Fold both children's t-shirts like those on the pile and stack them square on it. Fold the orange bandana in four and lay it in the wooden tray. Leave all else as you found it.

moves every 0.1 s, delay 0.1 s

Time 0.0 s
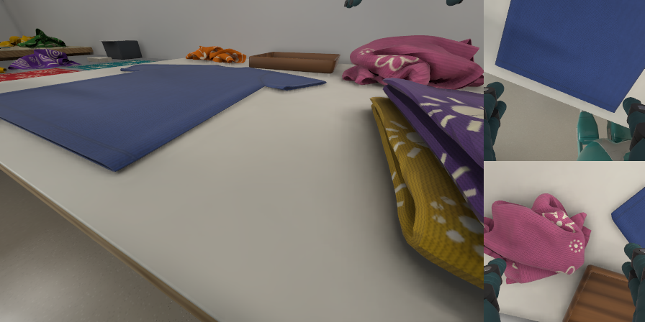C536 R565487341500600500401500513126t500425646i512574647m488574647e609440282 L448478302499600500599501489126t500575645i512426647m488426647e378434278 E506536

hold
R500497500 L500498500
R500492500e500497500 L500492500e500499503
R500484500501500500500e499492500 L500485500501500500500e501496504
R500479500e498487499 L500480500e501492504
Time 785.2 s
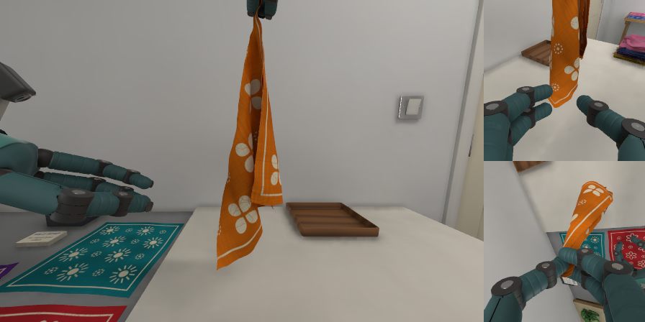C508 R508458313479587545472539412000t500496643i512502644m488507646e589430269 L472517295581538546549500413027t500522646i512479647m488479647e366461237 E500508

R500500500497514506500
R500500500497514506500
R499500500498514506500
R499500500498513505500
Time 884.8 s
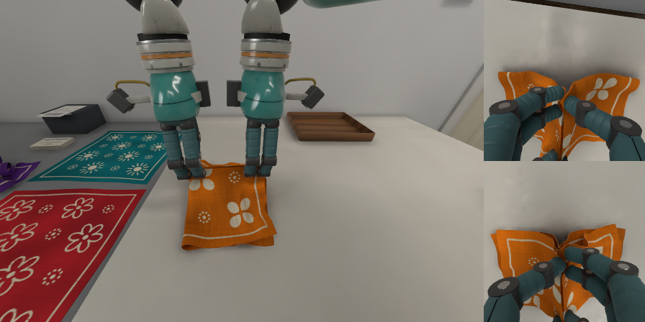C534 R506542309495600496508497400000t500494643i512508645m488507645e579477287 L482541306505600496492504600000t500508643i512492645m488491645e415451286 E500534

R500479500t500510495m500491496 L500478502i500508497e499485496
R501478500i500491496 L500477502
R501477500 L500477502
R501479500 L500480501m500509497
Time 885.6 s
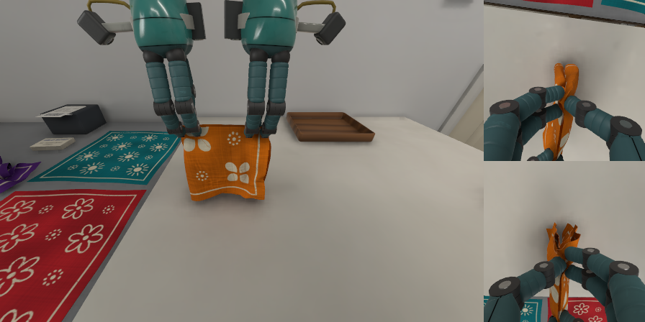C534 R507525308495600499507500400000t500494643i512508645m488507645e580468287 L482524307505600499494501600000t500508643i512492645m488492645e413442282 E500534

R500488499505503501500 L500488500506503500500i500508497
R500489499505503501500 L499489501505502500500
R501490499504503500500 L500490501504502500500
R501491500504502500500 L500491501504502501500t500489495
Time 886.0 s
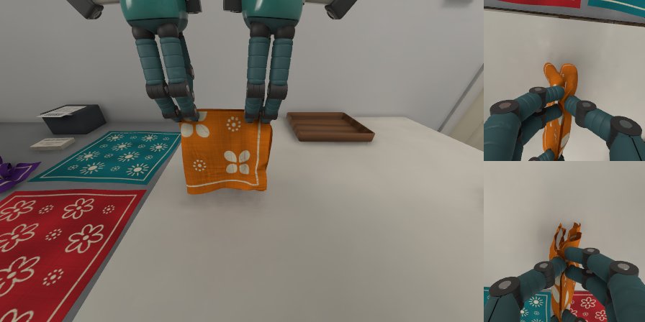C534 R507519308494600507502507400000t500494643i512508645m488507645e582464286 L482519308506600507497493600000t500508643i512492645m488492645e412438280 E500534

R500492500504502500500 L500493501504502501500
R500493499503502500500 L500494500504501500500
R501495499503501500500 L499495500503501500500i500509497
R501497500502501500500 L499497500
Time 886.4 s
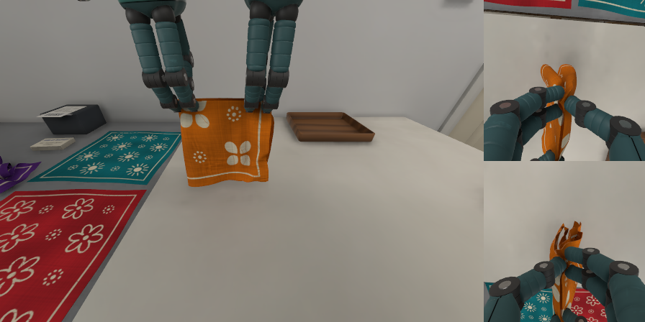C534 R507516308495599513500513401000t500494643i512508645m488507645e583462286 L482516308505599513500487599000t500508643i512492645m488492645e411435279 E500534

L500499500m500509496
hold
Li500509496
hold
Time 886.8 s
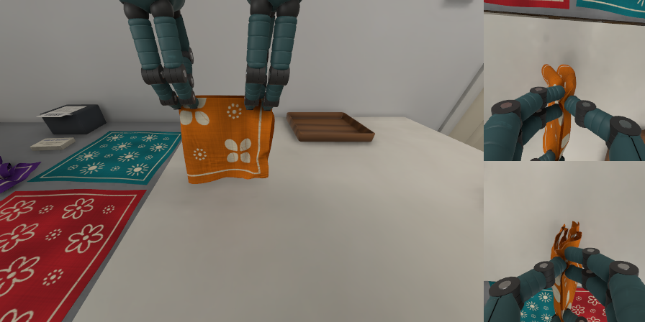C534 R507515308495599514499514401000t500494643i512508645m488507645e583461286 L483515308505599514500486599000t500508643i512492645m488492645e411434279 E500534

hold
hold
hold
hold
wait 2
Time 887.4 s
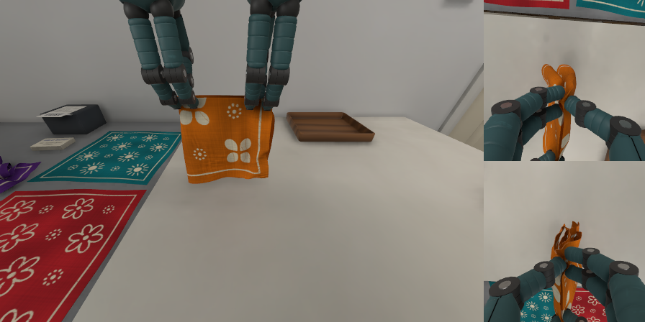C534 R507515308495599514499514401000t500494643i512508645m488507645e583461286 L483515308505599514500486599000t500508643i512492645m488492645e411434279 E500534

B500499500
B500496500
B500492500
B500488500
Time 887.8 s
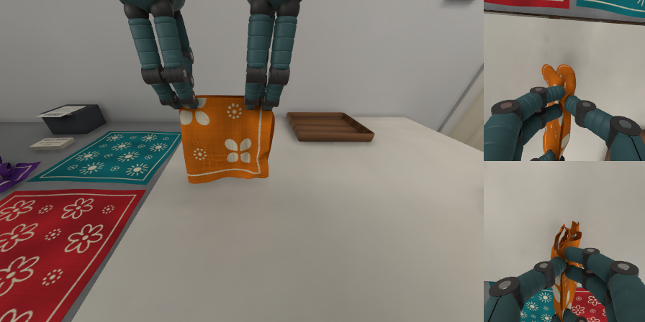C534 R507515308495599514499514401000t500494643i512508645m488507645e583461286 L483515308505599514500486599000t500508643i512492645m488492645e411434279 E500534

B500484500
B500480500
B500476500
B500473500
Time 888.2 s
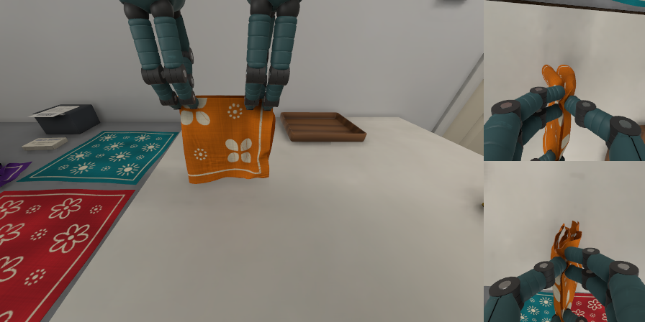C534 R507515308495599514499514401000t500494643i512508645m488507645e585461286 L483515308505599514500486599000t500508643i512492645m488492645e413434279 E500534

B500471501
B500468501
B499466500
B499465500
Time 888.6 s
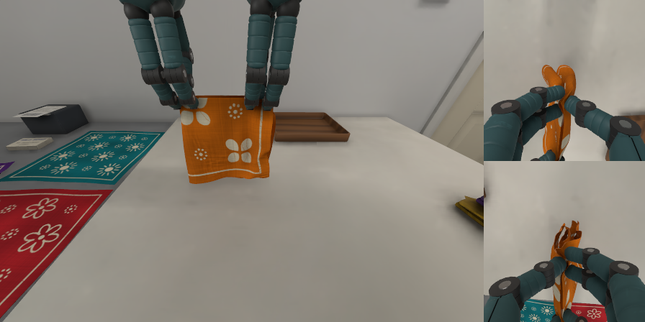C534 R507515308495599514499514401000t500494643i512508645m488507645e583461286 L483515308505599514500486599000t500508643i512492645m488492645e411434279 E500534

L500500500 B500464500
B500463501
B500463501
B500463500
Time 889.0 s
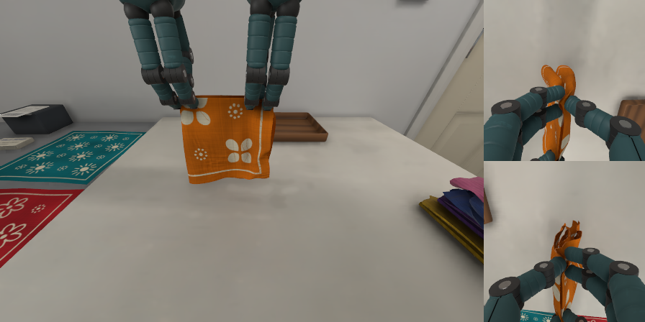C534 R507515308495599514499514401000t500494643i512508645m488507645e583461286 L482515308505599514501486599000t500508643i512492645m488492645e411434279 E500534

B500464500
B500466500
B500468500
B500470500
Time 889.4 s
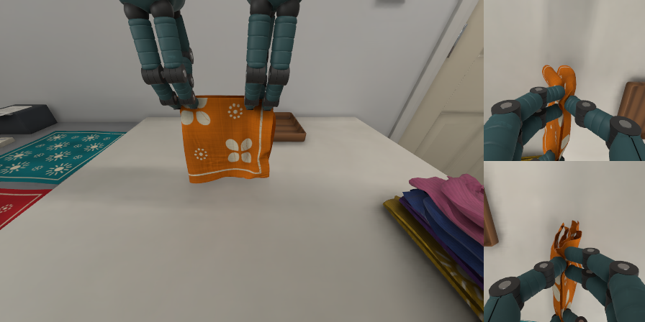C534 R507515308495599514499514401000t500494643i512508645m488507645e583461286 L482515308505599514501486599000t500508643i512492645m488492645e411434279 E500534

B500472501
B500476501
B499480500
B499483500
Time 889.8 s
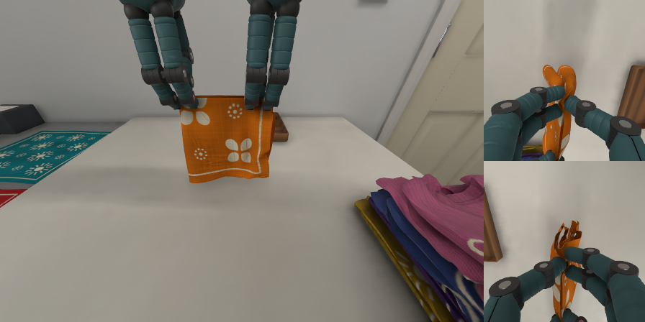C534 R507515308495599514499514401000t500494643i512508645m488507645e583461286 L482515308505599514501486599000t500508643i512492645m488492645e411434279 E500534

B500487500
B500491500
B500495500
hold
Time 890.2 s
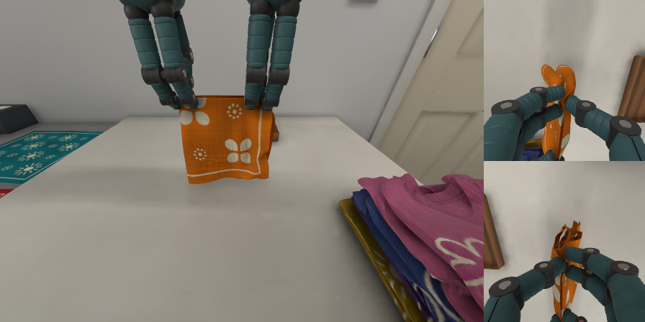C534 R507515308495599514499514401000t500494643i512508645m488507645e583461286 L482515308505599514501486599000t500508643i512492645m488492645e411434279 E500534

hold
hold
hold
hold
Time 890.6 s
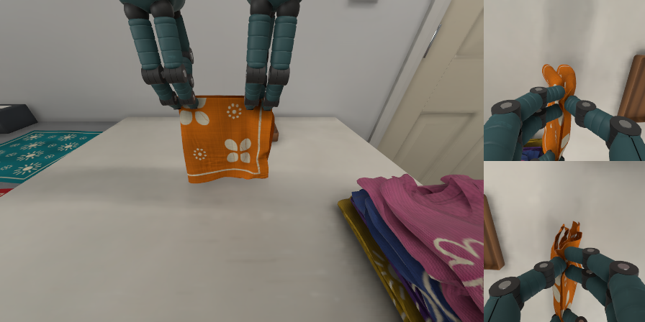C534 R507515308495599514499514401000t500494643i512508645m488507645e583461286 L482515308505599514501486599000t500508643i512492645m488492645e411434279 E500534

R500500500 L500500500
hold
hold
hold
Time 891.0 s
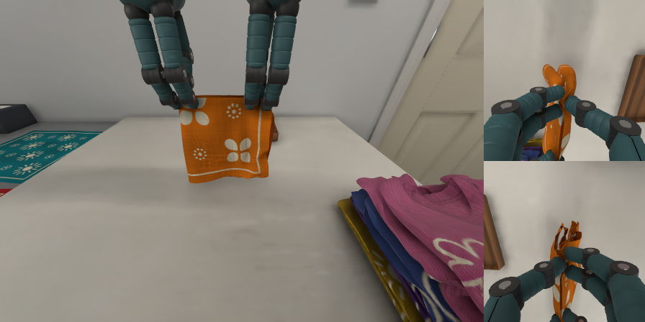C534 R507515308495599514499514401000t500494643i512508645m488507645e583461286 L483515308505599514500486599000t500508643i512492645m488492645e411434279 E500534

hold
hold
hold
hold
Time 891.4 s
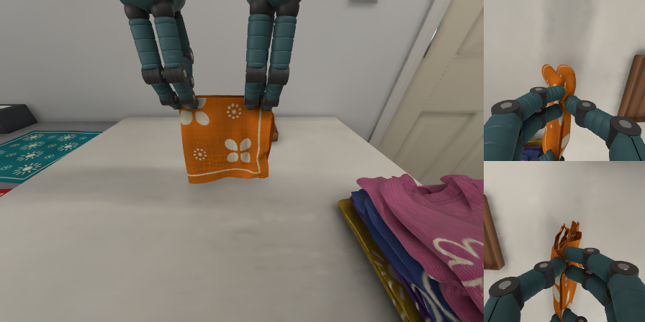C534 R507515308495599514499514401000t500494643i512508645m488507645e583461286 L483515308505599514500486599000t500508643i512492645m488492645e411435279 E500534

hold
hold
hold
hold
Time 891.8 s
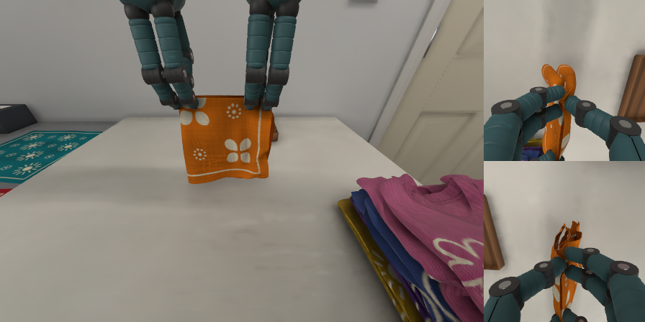C534 R507515308495599514499514401000t500494643i512508645m488507645e583461286 L483515308505599514500486599000t500508643i512492645m488492645e411435279 E500534

hold
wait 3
R500498500 L500498500
Re501502504 Le498502502
R501498500e502507508 L500498500e496506504
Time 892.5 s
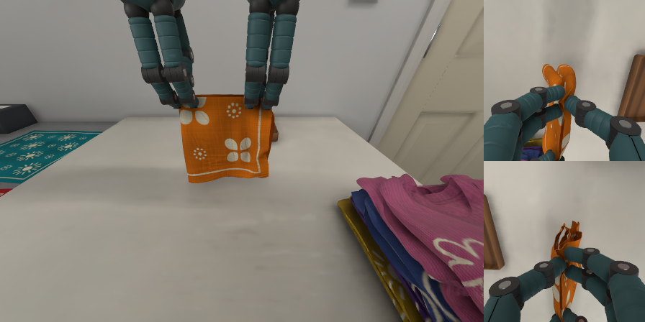C534 R507514308495599514499514401000t500494643i512508645m488507645e583461286 L483514308505599514501486599000t500508643i512492645m488492645e411434279 E500534

Re502511511 L500500499500500500500e494510507
R500496501501500500500m500491496e501510511 Le494510505
Re500513511 Le494514506
Re499513511 Le495515505
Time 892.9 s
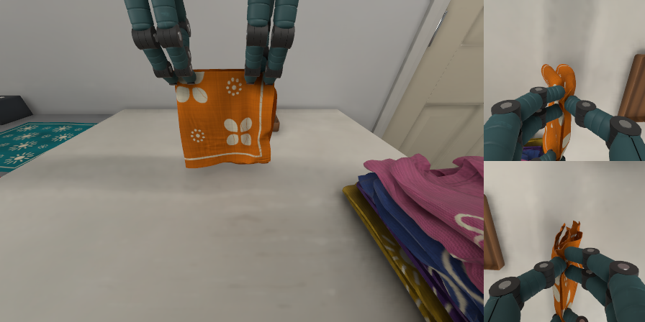C534 R507506309495599514499514401000t500494643i512508645m488507645e583457291 L483506309505599514501486599000t500508643i512492645m488492645e409429282 E500534

R501499500e498514510 L500499500e496516505
Re498514509 Le496515504
R500499500e498511507 L501499500e498513503
R500501499e498510506 Le498512502
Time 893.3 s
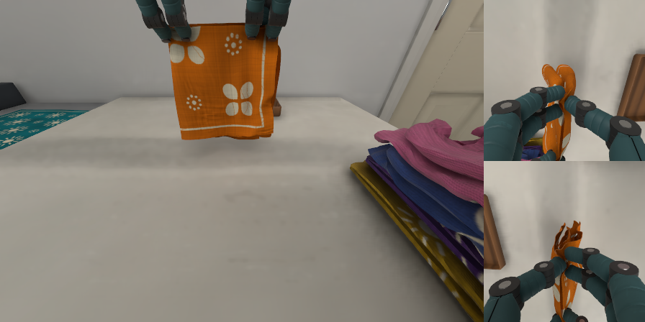C534 R507494310495599514499514401000t500494643i512508645m488507645e583452297 L482494310505599514501486599000t500508643i512492645m488492645e407426286 E500534

R500500500e498507504 L500500500
R500501500e499504502 L500501500499500500500
Re498503501
hold
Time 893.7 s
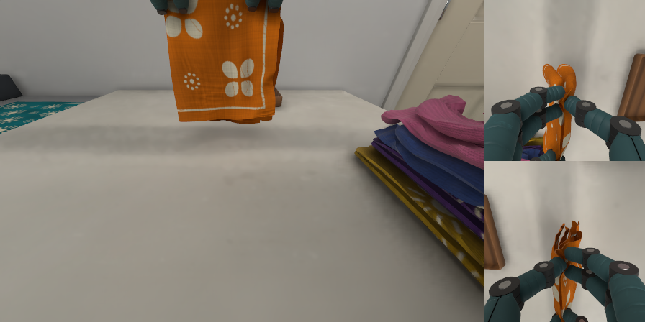C534 R507490311495599514499514401000t500494643i512508645m488507645e582450299 L483489311505599514501486599000t500508643i512492645m488492645e406424287 E500534

hold
hold
hold
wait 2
R502500507501500500500 L501499508501500500500
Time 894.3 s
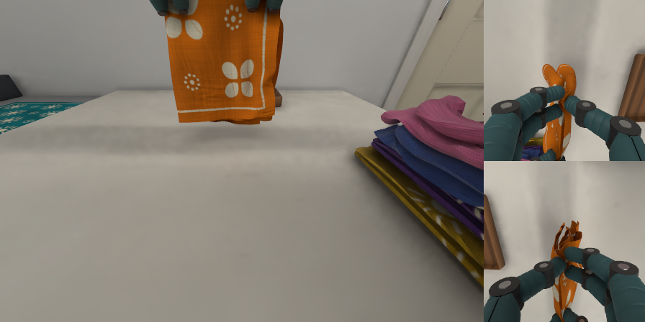C534 R507490311495599514499514401000t500494643i512508645m488507645e582451299 L483490311505599514501486599000t500508643i512492645m488492645e407424287 E500534

R503498515502500500500 L503498515502500500500
R504497519502500500500 L503498518503500500500
R504497519503500500500 L503498519503500500500
R504498520503501499500 L503497521503500500500
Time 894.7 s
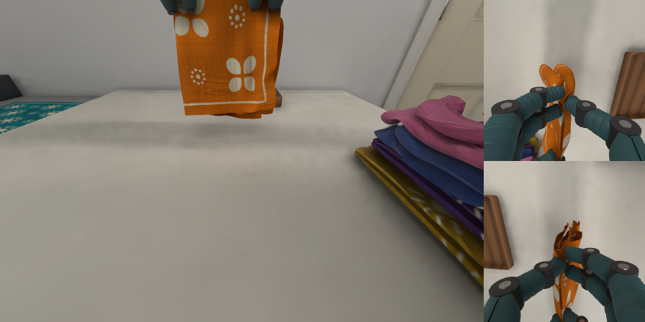C534 R508489317495598517499517401000t500494643i512508645m488507645e583451299 L484489317505598517501483599000t500508643i512492645m488492645e408425288 E500534

R504498521503501499500 L503498522503500501500
R505498523503500500500 L503498523504500501500
R505498525504500500500 L504498525504500500500
R505498527504500500500 L504498527504500500500
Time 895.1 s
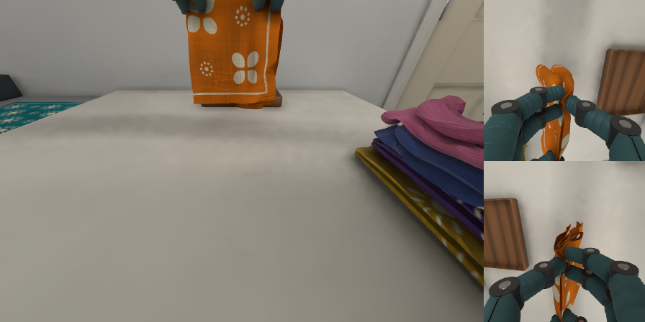C534 R510488327495598521498521402000t500494643i512508645m488507645e583450299 L486488327505598521501479598000t500508643i512492645m488492645e412426290 E500534

R504498529504500500500 L503498529505500500500
R504498531505501499500 L503498531505500500500
R504498532505501499500 L502499533505500501500
R503499533505500500500 L501499534505500501500e513501505
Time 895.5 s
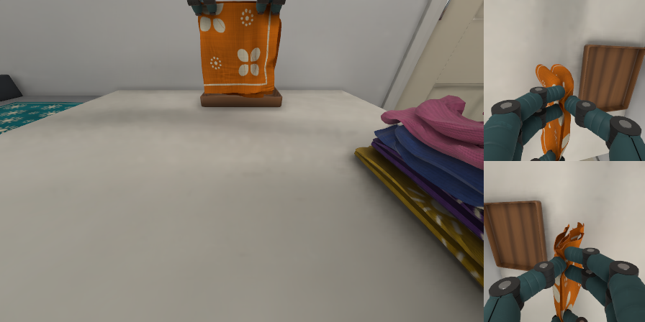C534 R512487340497596527498527404000t500494643i512508645m488507645e582450299 L488487340505596527501473596000t500508643i512493645m488492645e416428293 E500534

R503500534505500500500 L500500535506500501500
R502500535506501499500 L500500535506500500500
R501500536506501499500 L499501535506499500500
R501501536506500500500 L498501536506499500500
